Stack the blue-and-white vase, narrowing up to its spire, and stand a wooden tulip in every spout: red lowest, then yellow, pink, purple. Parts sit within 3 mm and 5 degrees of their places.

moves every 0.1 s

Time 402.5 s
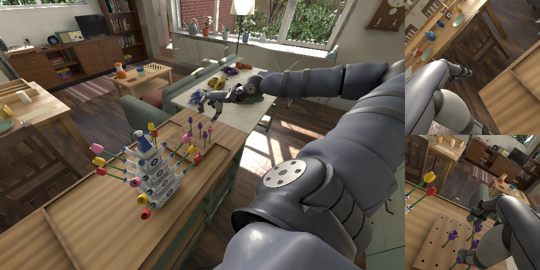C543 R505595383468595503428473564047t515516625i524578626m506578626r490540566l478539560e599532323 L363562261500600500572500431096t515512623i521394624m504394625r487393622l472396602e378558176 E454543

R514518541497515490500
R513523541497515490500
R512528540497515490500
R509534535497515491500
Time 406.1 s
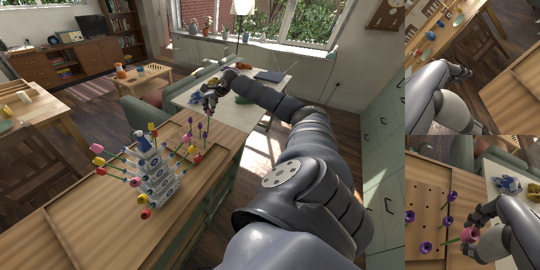C543 R507609414498599490448508585020t515528625i524563625m506562626r490541557l478541552e578572344 L363562261500600500572500431096t515512623i521394624m504394625r487393622l472396602e378558177 E454543

R469457503490484503500t502518495i498492498m500490496l500501499
R464461498490485503500r500501499
R459467492490485503500i498491497r500501499
R456472488490485504500r500501499
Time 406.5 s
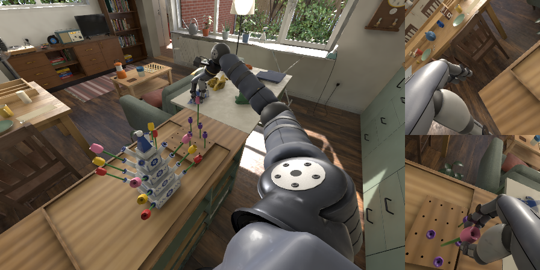C543 R493593413497596474429517569020t515528624i524563626m506562626r490542556l478542551e557573352 L363562261500600500572500431096t515512623i521394624m504394625r487393622l472396602e378558176 E454543

R455478485490485504500
R454482483490485503500
R453487480491485503500
R452490478491486503500
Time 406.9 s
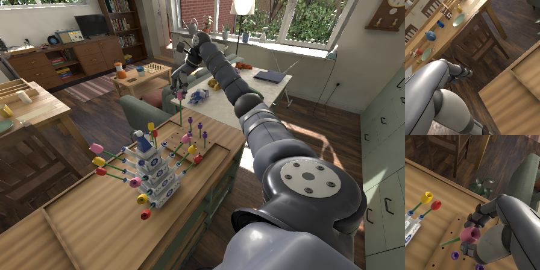C543 R473584405500591459415521548019t515528625i524563625m506562626r490542556l478542551e535568356 L363562261500600500572500431096t515512623i521394624m504394625r487393622l472396602e378558176 E454543

R452494476491486503500
R452496474491487503500
R455499473492488503500
R459502474493489502500
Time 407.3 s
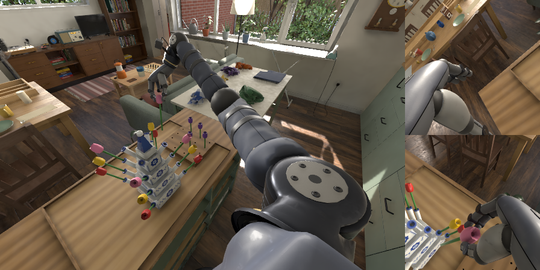C543 R455582395505586449407523529019t515528625i524563625m506562626r490542556l478542551e517563354 L363562261500600500572500431096t515512623i521394624m504394625r487393622l472396602e378558176 E454543

R468505478495492502500
R479506483496495502500
R491505492
hold
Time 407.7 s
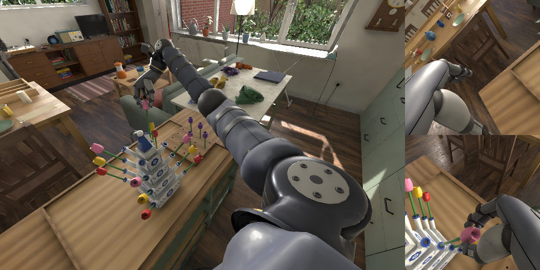C543 R443584386509582443404522517019t515528625i524563625m506562626r490542556l478542551e509563352 L363562261500600500572500431096t515512623i521394624m504394625r487393622l472396602e378558177 E454543

hold
hold
R500503498502500500500
R500506496503500500500
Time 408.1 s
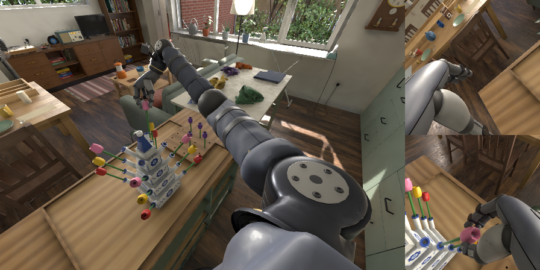C543 R443585386508583444404522517019t515528625i524563625m506562626r490542556l478542551e509564352 L363562261500600500572500431096t515512623i521394624m504394625r487393622l472396602e378558176 E454543

R502509495
R502510493e511512502
R502513491
R502516489
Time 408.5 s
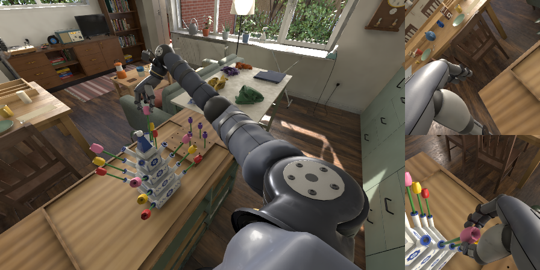C543 R443589383509584446404521518019t515528625i524563625m506562626r490542556l478542551e514570352 L363562261500600500572500431096t515512623i521394624m504394625r487393622l472396602e378558176 E454543

R502514489
R502511492
R501506496
hold
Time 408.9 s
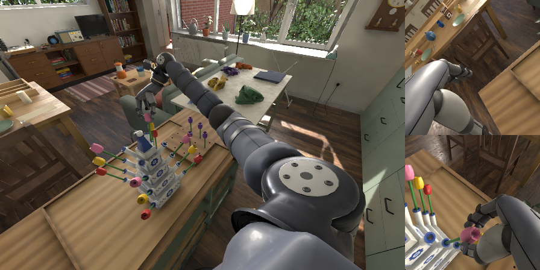C543 R444594379508584446404521518019t515528625i524563625m506562626r490542556l478542551e517576352 L363562261500600500572500431096t515512623i521394624m504394625r487393622l472396602e378558176 E454543

hold
Rt501514496i499493498m500493497
R499499500t500505499i500498499m500498499
Rt500499500i500501500m500501500
Rt500498500i500502500m500502500
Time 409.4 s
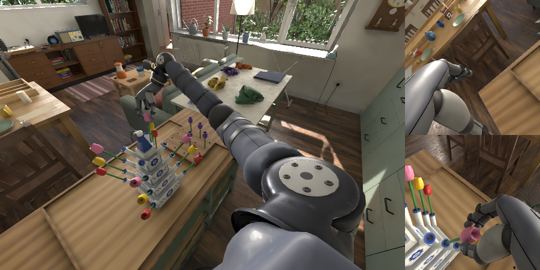C543 R444594379508583446404521518022t515527625i525564625m506563626r490542556l478542551e517575352 L363562261500600500572500431096t515512623i521394624m504394625r487393622l472396602e378558176 E454543

Rt500497500i499503500m500503500
Rt500496500i500504500m500504500
R500498501t500489500i500511500m500513500r500500503l501498502
R500492505t500491500i500511500m500512499r500499504l501497503
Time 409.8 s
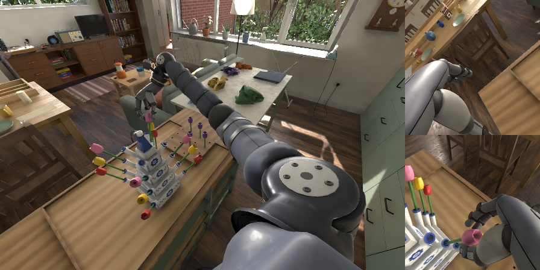C543 R444594379508583446404521518029t515523625i524567625m506567626r490542556l478542551e517575352 L363562261500600500572500431096t515512623i521394624m504394625r487393622l472396602e378558176 E454543

R499486510t500494500r500498507l501498506
R501489515502499501500r500500504l500499505
R504496518504497501500r500500504
R511508523506496502500r500500502l500500502
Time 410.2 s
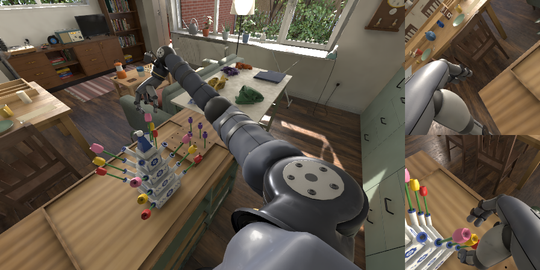C543 R444590386509585448403520516047t515516625i524577625m506578625r490541563l479539557e513568352 L363562261500600500572500431096t515512623i521394624m504394625r487393622l472396602e378558176 E454543

R519518528509494503500r500500502l500500502
R527527529512492504500r500500502
R532530525514491505500m500499500
R535534519515490505500r500499501
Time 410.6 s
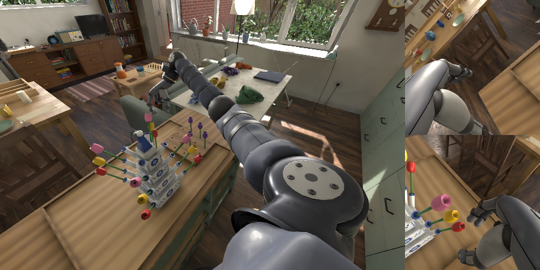C543 R455601398508593463401512508047t515516625i524577625m506578625r490541565l478539559e519570353 L363562261500600500572500431096t515512623i521394624m504394625r487393622l472396602e378558176 E454543

R538534513515490505500
R539535507514490505500
R540535502514491505500
R539535497513491505500
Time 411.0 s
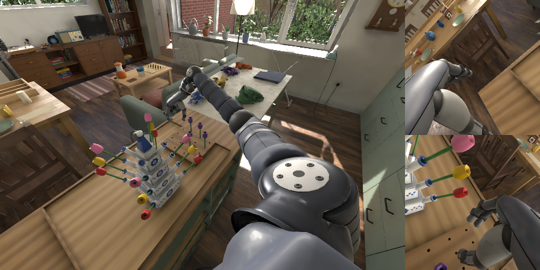C543 R471616403505599486400504496047t515516625i524577625m506577625r490540566l478539559e538583352 L363562261500600500572500431096t515512623i521394624m504394625r487393622l472396602e378558176 E454543

R536533495512492504500e549519487
R526528494509494503500e538512489
R516521495505496502500
R507512497502498501500
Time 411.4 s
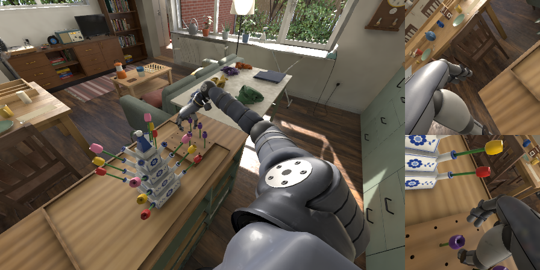C543 R482628401500600500401500486046t515516625i524577625m506577625r490540566l478539559e554589347 L363562261500600500572500431096t515512623i521394624m504394625r487393622l472396602e378558176 E454543

hold
hold
R500500500
R500502500t500505500i500496500m500496500
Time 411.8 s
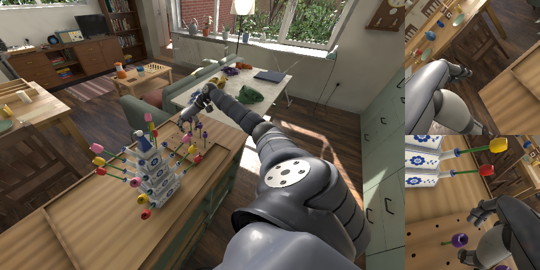C543 R483629401500600500401500486046t515516625i524577625m506577625r490540566l478539559e555590347 L363562261500600500572500431096t515512623i521394624m504394625r487393622l472396602e378558176 E454543

R501511500t500506500i500495500m500495500
R502520501500501501500i500495500m500495500
R501523501t500505500i500495500m500495500
R500520501t500505500i500495500m500495500
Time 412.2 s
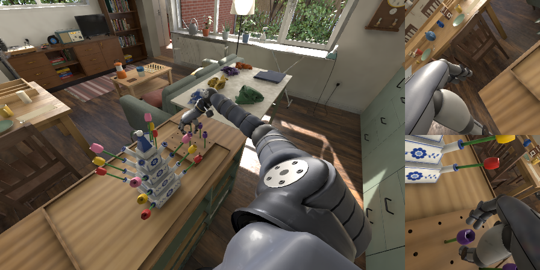C543 R483636401499600500401499487035t515522625i524572625m506571625r490540566l478539559e555592346 L363562261500600500572500431096t515512623i521394624m504394625r487393622l472396602e378558176 E454543

R500512500t500505500i500495500m500495500
Rt500506500i500495500m500495500
Rt500506499i500495500m500495500
Rt500506499i500495500m500495500
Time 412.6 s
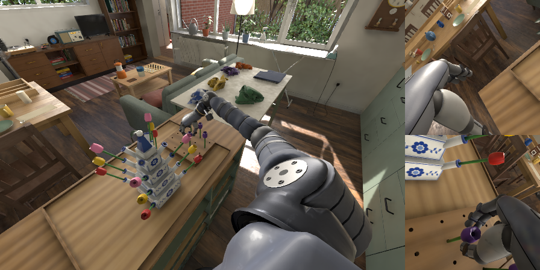C543 R483639401499600500401499487023t515528625i524565625m506565625r490540566l478539559e554593345 L363562261500600500572500431096t515512623i521394624m504394625r487393622l472396602e378558176 E454543

Rt500501500i500495500m501500500
R500500500t500506499i499498499m500498499
Rt501513496i499496498m500495497r500500497l501501498
Rt502519494i498493498m499492497
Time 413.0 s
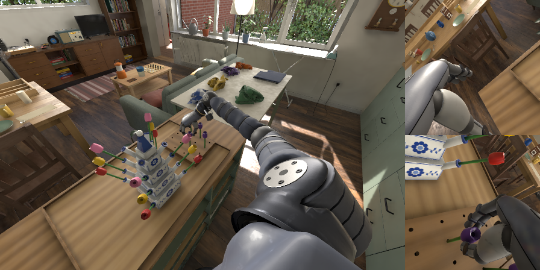C543 R483639401499600500401499487021t515529625i524564625m506564625r490540565l479539559e554593345 L363562261500600500572500431096t515512623i521394624m504394625r487393622l472396602e378558176 E454543

Ri499492498r500500497l501501497
Ri499491497m500491497r500500497
R500498500m500491497l500500498
R500490500r500500497l500500498
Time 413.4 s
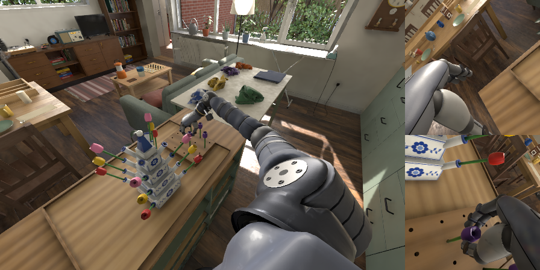C543 R483639401499600500401499487019t515530624i524564625m506564625r490540561l479540556e554593345 L363562261500600500572500431096t515512623i521394624m504394625r487393622l472396602e378558176 E454543

R501480500
R501472500i498492498r500500497l500501498
R501469498
R503468492501499499500r500501498l500501498
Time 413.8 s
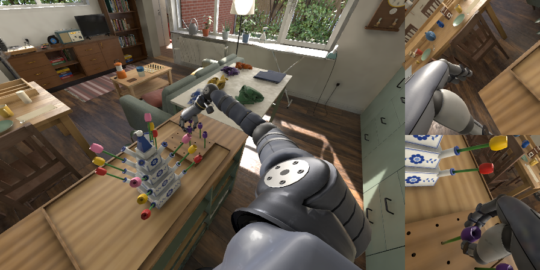C543 R483629401499600500401499487019t515530624i524564625m506564625r491540558l479541553e556590346 L363562261500600500572500431096t515512623i521394624m504394625r487393622l472396602e378558176 E454543

R507467485503498499500
R510463478505497500500
R511459473505496500500r499501499l500501498
R511457470505496500500
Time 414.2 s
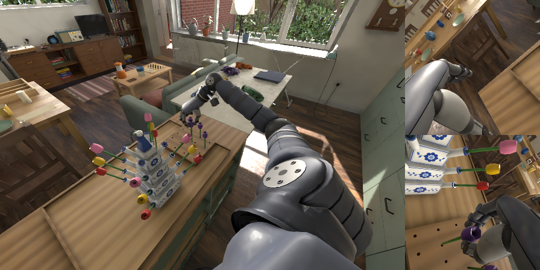C543 R487613393500600507402501483019t515530624i524564625m506564625r490541557l478541552e566584345 L363562261500600500572500431096t515512623i521394624m504394625r487393622l472396602e378558176 E454543

R511457469506496500500
R509458468506496500500t501516495r500501499
R508459468506495499500e522474496
R508459467506495499500
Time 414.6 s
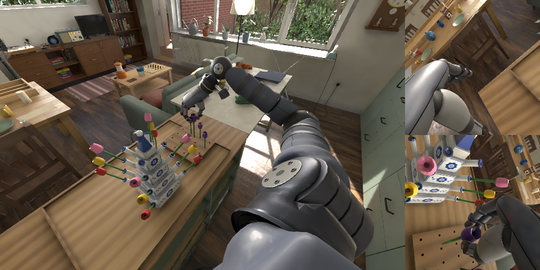C543 R491595379500599517403504477019t515530624i524564625m506564625r490542556l478542551e577575343 L363562261500600500572500431096t515512623i521394624m504394625r487393622l472396602e378558176 E454543

R507458466506496500500
R505460464506496500500
R504461463506495500500
R503462463506495500500
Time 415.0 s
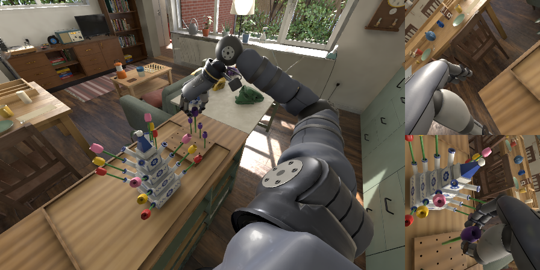C543 R494579367499597526404506472019t515530624i524564625m506564625r490543556l478542551e583565342 L363562261500600500572500431096t515512623i521394624m504394625r487393622l472396602e378558176 E454543

R501463462506496500500
R499465461506496499500
R496466459506496499500
R493468458506496500500
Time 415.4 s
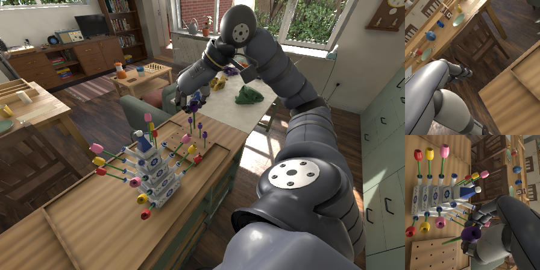C543 R494561348497593536407511466019t515530624i524564625m506564625r490543556l478542551e576564346 L363562261500600500572500431096t515512623i521394624m504394625r487393622l472396602e378558176 E454543

R490471457505496500500e462485519
R486475455505496499500e465472517
R482479454505496500500e464465514 Le500499498
R478485454505496500500e461464511
